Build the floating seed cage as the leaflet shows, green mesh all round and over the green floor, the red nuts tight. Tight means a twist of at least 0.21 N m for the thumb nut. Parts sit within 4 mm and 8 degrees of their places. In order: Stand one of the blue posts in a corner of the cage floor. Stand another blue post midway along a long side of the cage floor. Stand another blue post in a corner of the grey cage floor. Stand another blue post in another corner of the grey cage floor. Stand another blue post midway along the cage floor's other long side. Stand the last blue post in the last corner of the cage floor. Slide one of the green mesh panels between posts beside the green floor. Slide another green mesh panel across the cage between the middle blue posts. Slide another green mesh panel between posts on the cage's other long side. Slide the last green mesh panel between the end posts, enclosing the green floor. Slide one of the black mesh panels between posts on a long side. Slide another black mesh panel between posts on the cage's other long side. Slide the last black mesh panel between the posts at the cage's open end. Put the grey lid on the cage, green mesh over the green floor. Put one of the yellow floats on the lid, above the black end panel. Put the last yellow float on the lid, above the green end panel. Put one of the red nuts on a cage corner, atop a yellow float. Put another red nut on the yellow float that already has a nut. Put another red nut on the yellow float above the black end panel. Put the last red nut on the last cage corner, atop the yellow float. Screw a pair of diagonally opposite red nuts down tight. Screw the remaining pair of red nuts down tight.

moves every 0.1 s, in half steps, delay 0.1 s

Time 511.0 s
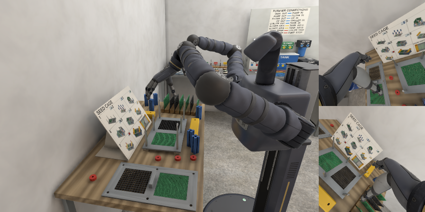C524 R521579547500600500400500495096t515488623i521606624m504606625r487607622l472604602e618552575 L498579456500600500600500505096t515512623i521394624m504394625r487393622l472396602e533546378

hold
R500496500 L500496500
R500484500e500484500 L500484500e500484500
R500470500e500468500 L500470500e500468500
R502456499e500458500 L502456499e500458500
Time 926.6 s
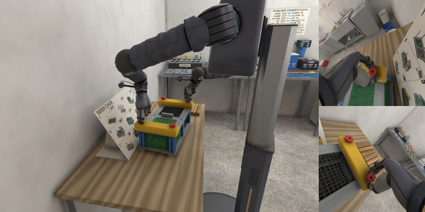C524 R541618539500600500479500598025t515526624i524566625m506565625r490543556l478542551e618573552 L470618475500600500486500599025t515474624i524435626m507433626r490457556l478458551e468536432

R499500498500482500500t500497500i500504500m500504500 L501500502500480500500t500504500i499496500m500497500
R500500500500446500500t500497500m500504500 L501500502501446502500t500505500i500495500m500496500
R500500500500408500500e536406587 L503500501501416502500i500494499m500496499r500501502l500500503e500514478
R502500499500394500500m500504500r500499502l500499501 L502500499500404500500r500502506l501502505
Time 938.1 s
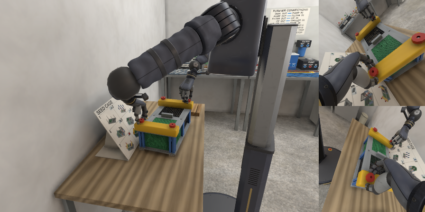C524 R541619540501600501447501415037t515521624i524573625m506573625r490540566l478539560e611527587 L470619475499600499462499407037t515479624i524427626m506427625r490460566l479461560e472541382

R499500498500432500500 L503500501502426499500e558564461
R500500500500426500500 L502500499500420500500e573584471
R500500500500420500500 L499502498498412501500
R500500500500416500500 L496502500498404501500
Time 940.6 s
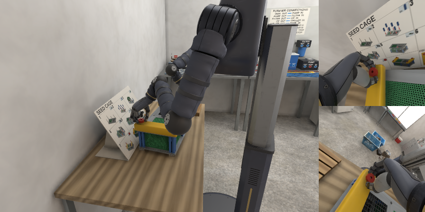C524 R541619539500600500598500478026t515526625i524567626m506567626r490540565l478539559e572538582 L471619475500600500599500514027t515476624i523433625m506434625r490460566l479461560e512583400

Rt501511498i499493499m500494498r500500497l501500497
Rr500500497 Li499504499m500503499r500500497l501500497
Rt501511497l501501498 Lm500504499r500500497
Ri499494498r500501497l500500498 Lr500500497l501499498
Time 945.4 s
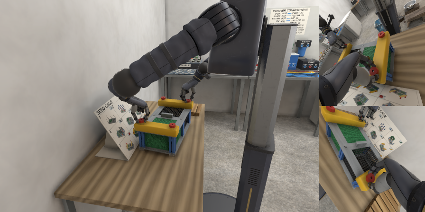C524 R540619539500600500401500486020t508528624i524563625m506564625r490543556l478542551e623531582 L470619476500600500403501477020t521471624i524434626m504438624r490457556l478458551e470547404

R499500498502506499500 L503500496
L503500496500504500500
hold
hold
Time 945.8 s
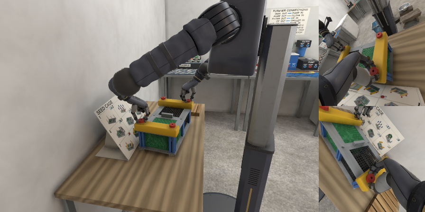C524 R540619539500600500401500489020t508528623i524563625m506564625r490543556l478542551e623532582 L470619476500600500402500481020t521471624i524434626m504438624r490457556l478458551e470547404

R502500499500500500500
hold
hold
Rt522537483i496483493
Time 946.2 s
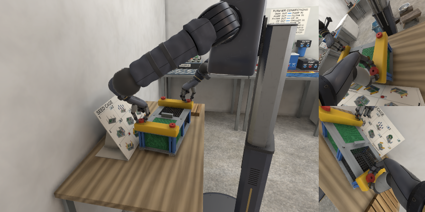C524 R540619539499600500401499487020t508528623i524563625m506565625r490543556l478542551e623531582 L470619476500600500402500481020t521471624i524434626m504439624r490457556l478458551e470547404

R502500499500500500500
hold
hold
hold
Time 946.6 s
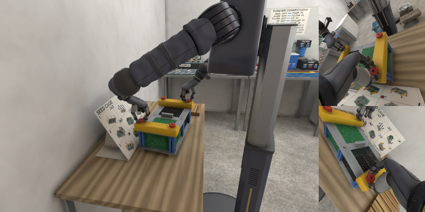C524 R541619539499600500401499486020t508529623i523563625m506565625r490543556l478542551e623531582 L470619476500600500402500481020t521471624i524434626m504439624r490457556l478458551e470547404

R499500498t517534486i498484494m499485493 L503500496500500500500t491469487i498518494m501511495
R499500498501504497500t510516496i499493498m500493497 L503500496500496500500t494486496i499508498m501505498
R499500498501502497500t501500500i500501500m501500500 L503500496500494500500t500501500i499500500m500499500
R500500500500494500500t501498500i499502500m501502500 L503500496498490501500t499502500i499498500m500498500
R500502500500472500500t502497500i499504500m500503500 L503500496498472501500t499502500i500497500m500497500
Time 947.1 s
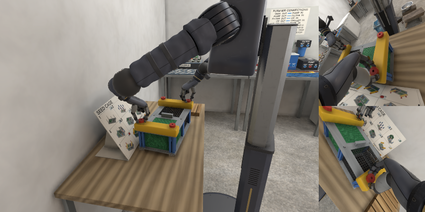C524 R540619539501600500401501486022t506527623i524564625m506565625r490543556l478542551e623531582 L470619476501600500403501477022t522473624i524433626m504438624r490457556l478458551e470547403

R502502499500452500500t502497500i499504500m499504500 L503500496501454502500t499503500i500496500m500496500
R502502499500446500500t504492500i500509500m500508500r500499502l500499501 L501500497501446502500t497506500i500494500m501492501r500501502l500501501
R500502500500448500500t506493501i501510501r500498506l501498505 L499500498500448500500t495505500i500496500m501492501r500500504l501502505
R499500503500450500500t507494501i501509501m501505501r500499504l500499504 L499500498500450500500t495503500m502495501r500501504l500501504e508496455
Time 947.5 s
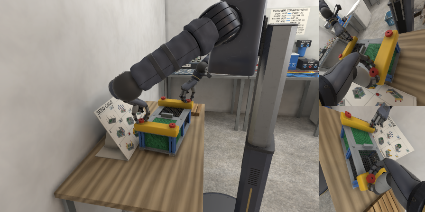C524 R541619539501600500410501457031t509523623i523569625m505570625r490543556l478541551e619528585 L471619475499600500414500449032t521477624i524429626m504433625r490457556l478459551e472548395

R499502503500450500500t506497501i501506501r500497504l500499503 L498500501500450500500t496500500r500503505l501501503
R499502503500448500500t504500500i500499500m500499500r500499506l501499505 L500500500502448499500m501499500r500503504l500500502
R500502500500448500500t500509499i500496499m500498499r500499504l501499504 L500500500502448499500i500501500r500502504
R501502497498460501500t499519496i499491498m500494498r500501500l501500501e475504504 L500500500500462500500r500500502l500500502
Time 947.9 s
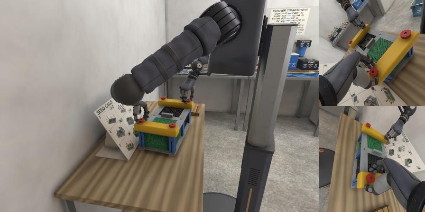C524 R540619539500600501432501427042t517518624i524577626m506574625r490540563l478539557e613525587 L471619475500600500440500420038t515480624i524427626m506428626r490460562l478461556e474548386

R499500498t500521495i499491498m500493498r500500497l501500497 L500498500501484502500r500500502
R496498497500496500500t501521495m500494499r500500497 L500500500500496500500l501500502
Rt501521495i499492499r500500497l501501497 Lr500499501
Rt500518496i499493499m500498500r500500497 L499500498
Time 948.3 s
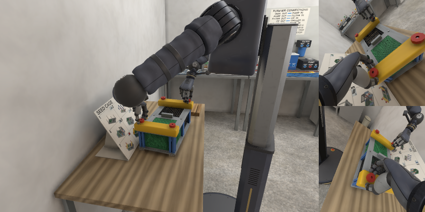C524 R541619540500600500446500416033t516522624i523573625m506568623r490540563l479539556e610526588 L471619475500600500454500411037t515480624i524427626m506427625r490461565l478461558e476547382

Rt500513497i500496499m500501500l500501498 Ll500501501
Rt500509498i500498500m500503501r500501497l500500498
Rt499507499i500499500m500504501l500500498
Rt499505499i500500501m500504501l500501499 L499502498
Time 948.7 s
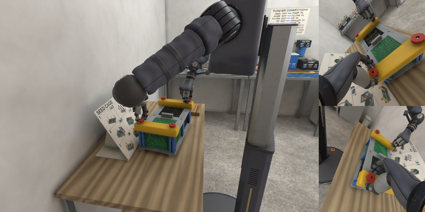C524 R541619539500600500446501416034t516522624i524573625m506569624r490540559l479540554e610526588 L471619475500600500454500411037t515480624i524428626m506427625r490460566l479461559e476547382

Rt499503499i500501500r500501500 L498504496
R498500496t500502500m500503501r500501501l500500501
Rt500502500i500502500r500500502l500499502
Rt500502500r500499503l500499503
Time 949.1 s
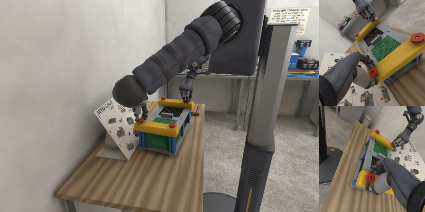C524 R540619539500600500446500416036t515521624i524573625m506572624r490542558l478541553e610526588 L471619475500600500454500411038t515480624i524427626m506427625r490460566l478461560e476548382

Rt500503499 Li499500499
R499500498t500508499i500498500m500499500 Lt500495500i499507499m500505500
R499498498t501519496i499492499m500494499 Li500506500
Rt503532490i499486497m500488496r500501498l501501499 Lt500495500m500505500
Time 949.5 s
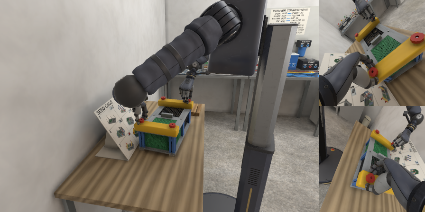C524 R540619539500600500446500416037t515521624i523574625m506572624r490541561l478540556e610526588 L471619475500600500454500411035t515479624i523429625m506428625r490460566l478461560e476548382

Rt504536487i499485496m500487495r500500497l501501498 Lt500495500i500504500m500505500
Rr500500497l501501498 Li500505500m500505500
Rr500501497l500501498 Lt499500500i500503500m500505500
Rl500500498 Lt500491498i499504499m500504498
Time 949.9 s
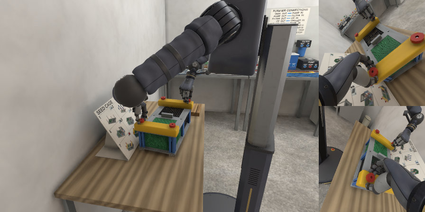C524 R541619540500600501446501416031t515523624i524572625m506566623r490541559l479541554e610526588 L471619475500600500454500411026t515475625i524434626m506434626r490460566l478461560e476547382

Rl500501498 Lt502477493i498510497m500509496r500500498l501499498
R498498496500504500500r499501499 L499502498500504500500t504464486i498516494m500514493r500500497
R498498496500522500500 L499502498500524500500t504464485i498517494m499516493l501500497
R498498496500542500500 L499502498500542500500t503464485i497518493m499517492r500500497l500500497
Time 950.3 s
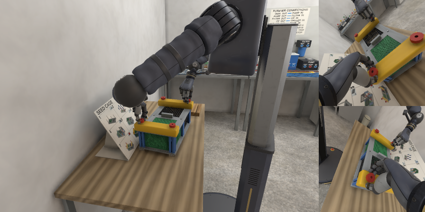C524 R541619540501600501444501417031t514523624i524572625m506566623r490542557l478542551e610526588 L471619475500600500451500413022t516473624i524436625m506436625r490460564l479460558e476548382

R496498497498550501500 L502502499500550500500r500500497
R496498497499552503500 L502502499500552500500t499465485m500516493r500500497l500500498
R495498498501554502500 L501502497500552500500t496465485i498520493m500514493r500500497l501499498
R495498498500554500500t513534488r500501499 L503502496500552500500e485494544
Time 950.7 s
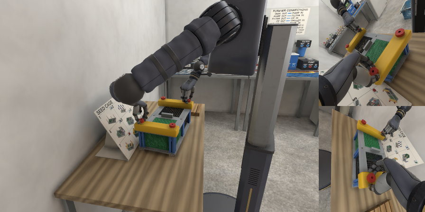C524 R541619539501600500419501442029t503526623i526571625m507568623r490543556l478542551e615525587 L470619475500600500423500436021t524472624i522435625m505439624r490460560l479461555e473548390

R496498502501554502500t512534487i496480495m498483495 L503502496498554501500t491465485m500512494r500499497l500499498
R497498504501550502500 L503502494498548501500
R496496505503532501500 L504502491498530501500t490466485i500520493m500509495l500499498
Lt489466485r499499499l500499499
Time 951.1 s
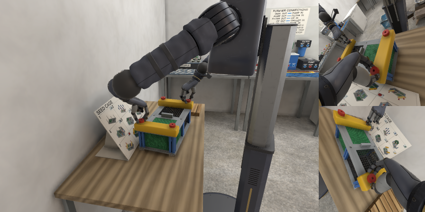C524 R541619538501600498404500473022t500531621i528569626m506566624r490543556l478542551e620528584 L470619476500600501406500465019t524471624i521433626m505442624r491459557l479459552e471548399

Rt519532488i493481494
Lt487467485m501508496r499499499
hold
Rt520532487i493481493 Lt486467485r500499499
hold
Rt521533487i493480493 Lt486467485
R501498497500500500500 L501500497500500500500
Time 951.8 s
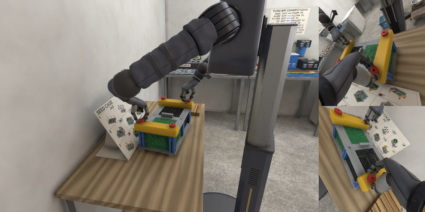C524 R541619538501600499403500475022t500531622i529569626m505566624r490543556l478542551e621529584 L470619476500600501406500466019t521471624i521432626m505441624r490457556l478458551e471547400

hold
Lt488467485i499524492
Rt522533487i493479493
R501498497500500500500 L501500497500500500500
hold
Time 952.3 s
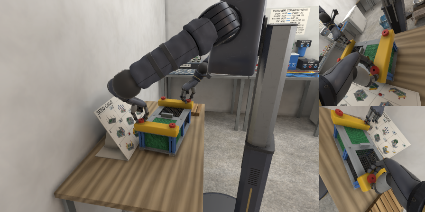C524 R541619538501600498404500474022t500530622i528569626m505566624r490543556l478542551e621529584 L470619476500600501407500464020t519471624i522432626m505441624r490457556l478458551e471548400

Rt523533486m500485493
hold
Rt519531489i494479493m500486494 Lt493470488i498522493m500508496
R498498501503502501500t511514497i496491498m500493498 L504500495t494486496i500510498m500504498
R497498504504502500500t500499500i500501500m500500501 L507502492498504501500t500501500i500499500m500499500
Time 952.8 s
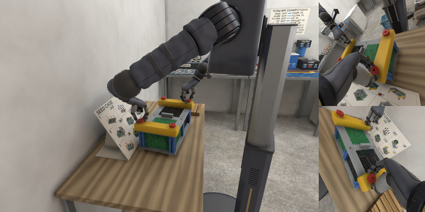C524 R541619538500600497404500472022t500530622i528569626m505566624r490543556l478542551e621528584 L470619476500600501407501463020t520471624i523432626m506440624r490457556l478458551e471548400

R497498506504500500500t500498500i500502500m500502500 L508502489498502501500t500501500i500498500m500498500
R498498505504496500500t500498500i500503500m500503500 L506504490498496501500t499502500i500497500m500497500
R501498502503480501500t500497500i500503500m500504500 L505504493497480499500t499502500i500496500m500496500
R502500499502462499500t505492501i498504500m500506501r500499502l500499501 L503502494499464498500t498506500i501492500m501489501r500502502l500501502
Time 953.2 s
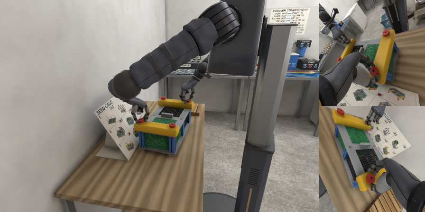C524 R540619539500600500405500469028t500527622i528573626m505568624r490543556l478542551e620528584 L470619476500600500408500460025t519475624i522431626m505438624r490457556l478458551e471548399

R499500498500454500500t509493502i497503500m500503501r500498506l501498505 L502502495500454500500t497506500i501491500m501488501r500502506l500501503
R499498498500452500500t511496502i497500500m501502501r500499504l500499504 L499502498501450502500t497504500i501493500m501490500r500500505l501503504
R500500500500452500500t508499501i498497499m501501500r500498506l501497504 L498502501500450500500t498501500i501495500m501497500r500500503l501501505
R499500503500452500500t505500500i498497499m501501500r500499505l501498503 L498502501500452500500r500500502
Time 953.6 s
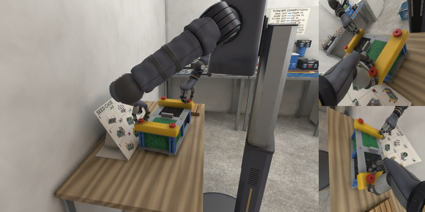C524 R541619539500600501421501438038t511520624i525575626m506572625r490542561l478540555e615525586 L471619475500600500427500431041t516480624i523423625m506425625r490459561l479461555e473548390

R499500503499444498500t503500500r500498503l501499503 L499502503501446502500t499499500i501499500m500502500r500500502l500500503e510492459
R499500498499436498500r500500502 L500502500501436502500r500500502
R500500496498446501500 L500500500502446499500i500503500r500501503l500500502
R499500498498472501500l500501501 L500500500502472499500i499505500r500501503
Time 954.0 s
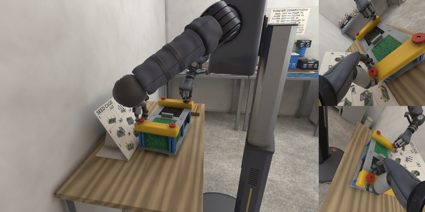C524 R540619539500600500453501411037t514520624i524573625m506573625r490540565l479539559e609525588 L471619475500600500462500408040t515479624i525422625m506427625r490459564l479461559e476547382

R500500500 Lt500498500i499501500
Rl500500501 Lt501488498i499505499m500505499r500500499l500500499
Lt500501500i500502500m500500501r500499500l501500500
Lt500501500r500500501
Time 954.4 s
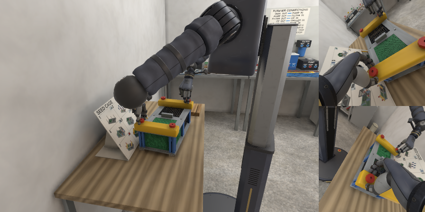C524 R540619539500600500460500408037t514520624i524573625m507573625r490540566l479539560e607526588 L470619475500600500468500405034t515476624i523427625m506429625r490460565l478461559e477547379

Lt499505501m500498501r500500501
Lm500498500
Rt501504500i500497500m500496500 Lt500497500i500504500m500504500
Ri500496500m500495500 Lt500494500i500505500m500505500
R501500502t500504500i500496500m500495500 Lt500494500i500505500m500505500
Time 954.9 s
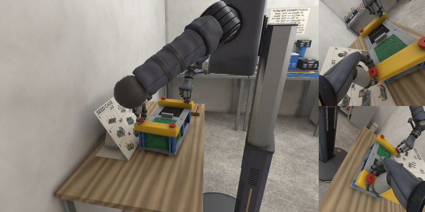C524 R540619539500600500460500408034t515522624i524571625m507571625r490540566l479539560e607526588 L471619475500600500468500405034t515478625i524429625m506430625r490460566l479461560e477547379

Rt500500501i500496500m500495500 Lt500495500i500499500m500505500
Rt500498500i500496500m500495500 Lt500494500i500498500m500505500
Ri500496500m500495500 Lt500497499i500501500m500501499
Ri500496500m499500500 Lt501483495i499510498m500507496r500500498l500500499
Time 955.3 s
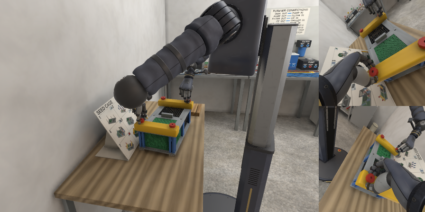C524 R541619539500600500460500408028t515523624i524566625m507566626r490540566l479539560e607526588 L471619475500600500468500405028t515475625i524430625m506434626r490460566l479461560e476547379

Rt500501500i500501500m500499499 Lt503469488i498517495m499515493r500500497l500500497
R501500502500504500500t501516497i499494498m500492497r500500499l500500499 L500502500500504500500t505461482i498520493m499520491r500500497
R501500502500522500500t503530491i498487496m500485494r500500497l501500497 L501502502500522500500r500500497l500500497
R501502502500540500500t505539484i497481493m499480491e519484502 L501502502500540500500m499520491r500500497
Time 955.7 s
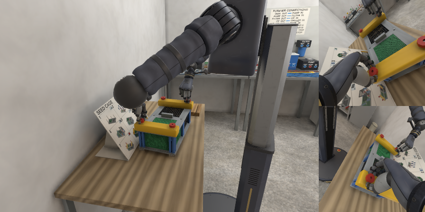C524 R540619539500600500457500410024t515525624i524565625m507564625r490540565l479539559e607526588 L470619475500600500465500406022t516471624i524434625m506434625r490460563l479461557e476547379

R501500502500550500500t506537484r500500497l501501497 L503502501500548500500t502463483r500500497l501499498
R501500502502552499500t508538484i497482493m498479490r500500497l501500497 L503502501500552500500t500463483r500500497l501499498
R499502503500552500500m498478490l500500498 L503502501500552500500
R498502505501552502500t512538484r500500497l500500498e536512488 L503502501499552498500t496463483m501517492r500499497l500500498
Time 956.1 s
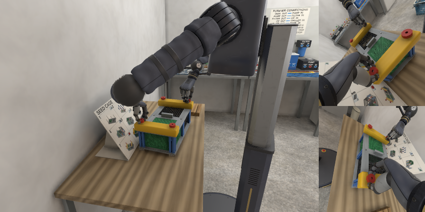C524 R541619539501600500428501431021t508527623i523562624m508565625r490540561l479539555e611523588 L470619475499600501435500424020t523470624i524434625m505437624r490460560l479460554e474548386

R498502505501552502500t515538483i498485494m496477489l500500498 L504502498497554499500t493463483m501515493l500500498
R499500507502548499500t518538483m494477489r500501497l500501498 L505502497498550501500t490464483i497520493l500500498
R498500510502532499500 L506502495499532498500t486464483r499499499l500499499
Rt521538483i498489495m500475488l500501499 L505502493499514498500
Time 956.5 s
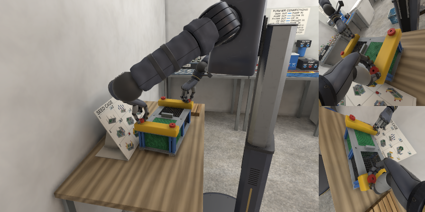C524 R541619538501600499409500459018t505529623i524559624m502565625r490541558l479540553e618526585 L470619476499600501413500451017t530469623i523434625m505440624r490459557l479459552e472548395

Ri496487495m505479491r500501499l500501499 Lt482464482m500511494r500499499l500499499
Lt481464482r500499499
Rt520536483i496485494m505479490r499501499l500501499
hold
